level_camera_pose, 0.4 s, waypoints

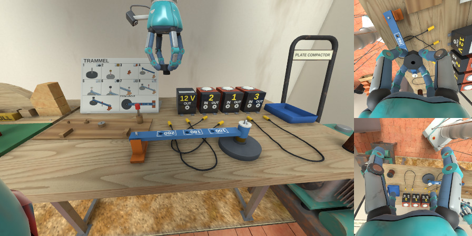R 420 -137 31, 0 100 0, -81 0 59, 126, tips 0 -73 123, 72 0 123, 0 72 123, -72 0 123. L -30 25 358, -1 100 0, -53 0 85, 35, tips 0 24 122, 24 0 123, 0 -24 123, -24 0 123. Base. Head 36 28. Camera 279, 0 47 88, 100 0 0
R605466258500600500419500559126t500500500i500500500m500500500r500500500 L493506340499600500447500585035t500500500i500500500m500500500r500500500 B500500500 E500500

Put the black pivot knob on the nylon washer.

L526504333500600500415500553020t500491497i485500494m500515494r515500494
